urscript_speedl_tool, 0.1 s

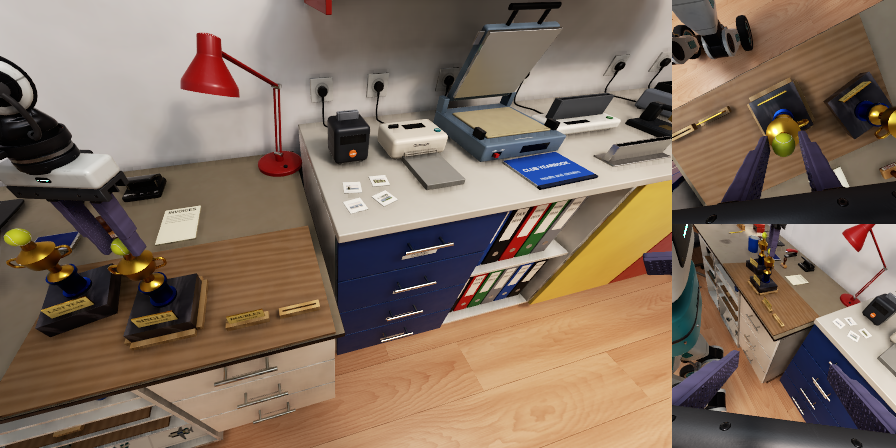R 289 219 100, -65 64 42, 43 -15 89, 128. L -367 345 306, 0 100 0, -100 0 6, 42. Base. Camera 1297, 0 69 72, 100 0 0

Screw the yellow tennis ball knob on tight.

speedl(in_tool([0.000, 0.000, 0.000, 0.00, 0.00, 0.00]), a=5) # right
rq_move(0) # right
speedl(in_tool([0.002, 0.002, -0.006, 0.00, 0.01, -2.07]), a=5) # left
rq_move(171) # left
set_base([0.000, 0.000, 0.00])
